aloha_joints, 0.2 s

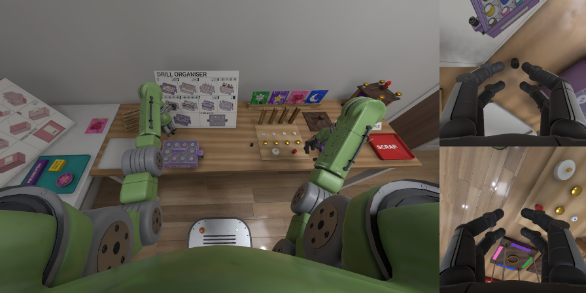R joints 35 -22 95 44 111 158 48, 408 -424 119, 0 0 -100, 88 48 0, 26, tips 18 -21 146, 18 21 147, -18 21 147, -18 -21 147. L joints 8 17 58 25 44 -125 81, 606 274 39, 1 0 -100, -70 -71 0, 26, tips 18 21 147, 18 -21 147, -18 -21 147, -18 20 146. Torso joints 652. Base. Camera 102 -1 684, 52 -1 -85, -2 -100 0
[0.146, 0.299, 1.018, 0.439, 0.765, -2.176, 1.410, 0.21, 0.018, 0.021, 0.147, 0.018, -0.021, 0.147, -0.018, -0.021, 0.147, -0.018, 0.020, 0.146, 0.607, -0.389, 1.659, 0.763, 1.942, 2.758, 0.831, 0.21, 0.018, -0.021, 0.146, 0.018, 0.021, 0.147, -0.018, 0.021, 0.147, -0.018, -0.021, 0.147, 0.652, 0.000, 0.000, 0.000]

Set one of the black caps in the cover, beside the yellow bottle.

[0.145, 0.278, 1.010, 0.453, 0.750, -2.152, 1.396, 0.21, 0.018, 0.021, 0.147, 0.018, -0.021, 0.147, -0.018, -0.021, 0.147, -0.018, 0.021, 0.146, 0.607, -0.390, 1.660, 0.763, 1.942, 2.758, 0.831, 0.21, 0.018, -0.021, 0.147, 0.018, 0.022, 0.147, -0.018, 0.022, 0.147, -0.018, -0.021, 0.147, 0.652, 0.000, 0.000, 0.000]
